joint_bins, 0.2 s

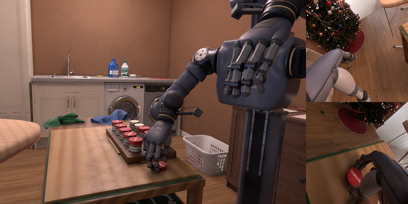R joints 30 27 -49 116 20 -83 38, 489 -69 25, 0 0 -100, 95 31 0, 47, tips 15 15 124, 24 77 126, 6 77 125, -10 40 66, -21 39 59. L joints 87 53 -62 112 66 -93 53, 545 225 302, 0 0 -100, -100 0 0, 96, tips 15 12 123, 21 -106 124, 4 -106 125, -13 -107 122, -28 -104 102. Torso joints 632. Base. Camera 956 428 334, -64 -75 -16, -76 65 4

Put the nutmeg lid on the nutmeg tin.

128 128 128 128 128 128 128 82 128 131 128 128 127 128 128 127 128 128 128 128 128 128 128 128 128 128 128 128 128 128 255 128 128 128 128 128 128 128 128 128 128 128 128 128 128 128 128 128 128 128
